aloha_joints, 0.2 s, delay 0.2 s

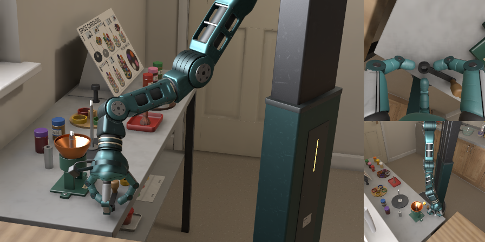R joints -79 31 52 34 -59 119, 121 504 8, 0 -1 -100, 62 -78 1, 40, tips 0 -29 137, 24 14 136, -25 14 136. Torso joints 751. Base. Camera -842 1385 774, 60 -71 -38, -76 -65 4
[-1.384, 0.535, 0.899, 0.599, -1.030, 2.079, 0.27, 0.000, -0.029, 0.137, 0.024, 0.014, 0.136, -0.025, 0.014, 0.136, 0.751, 0.000, 0.000, 0.000]

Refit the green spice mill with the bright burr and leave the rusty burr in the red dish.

[-1.384, 0.551, 0.816, 0.628, -0.966, 2.031, 0.27, 0.000, -0.028, 0.136, 0.025, 0.014, 0.136, -0.025, 0.014, 0.137, 0.751, 0.000, 0.000, 0.000]
